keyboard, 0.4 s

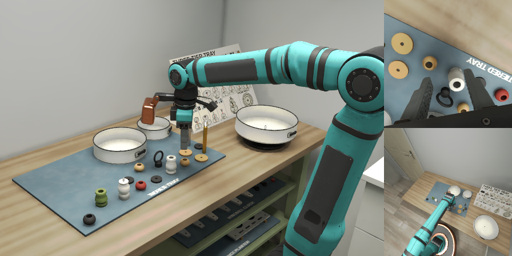R 2 625 1196, 1 100 0, -4 1 -100, 47. Camera 1497, 2 43 90, 100 -4 0

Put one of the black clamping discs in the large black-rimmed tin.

> a51 f26 s33 q4
